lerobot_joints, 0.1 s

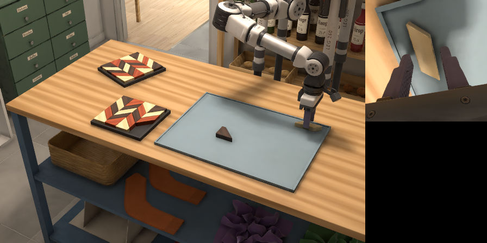R joints 23 99 -100 112 -85 77 -2, 629 247 39, 0 1 -100, 100 0 0, 38. Torso joints 626. Base. Camera 2051 609 1009, -70 -43 -56, -51 86 -2
{"j1.pos": 22.6, "j2.pos": 99.3, "j3.pos": -100.0, "j4.pos": 112.1, "j5.pos": -85.0, "j6.pos": 76.9, "j7.pos": -1.8, "grip.pos": 34, "t1.pos": 626.4, "forward.pos": 0.0, "left.pos": 0.0, "turn_left.pos": 0.0}

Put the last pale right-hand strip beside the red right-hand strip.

{"j1.pos": 22.6, "j2.pos": 99.0, "j3.pos": -100.5, "j4.pos": 112.0, "j5.pos": -85.5, "j6.pos": 76.5, "j7.pos": -1.7, "grip.pos": 34, "t1.pos": 626.4, "forward.pos": 0.0, "left.pos": 0.0, "turn_left.pos": 0.0}
